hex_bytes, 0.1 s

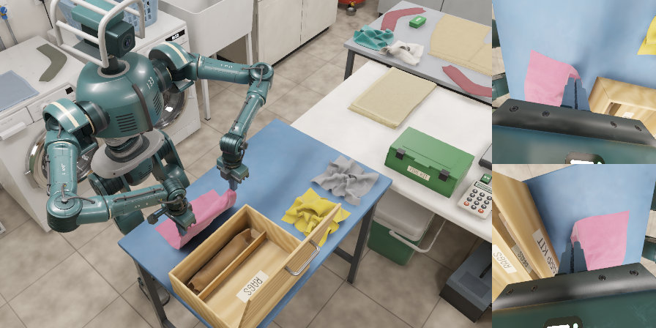R -251 1164 834, -1 100 2, -74 -2 68, 3. L -86 1157 1017, -2 100 1, 74 2 -67, 2. Base. Camera 2084, -3 72 70, 100 4 0

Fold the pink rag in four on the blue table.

8067DF82380B8127FCF5280681D8227EB7FF7FDF8E800800800
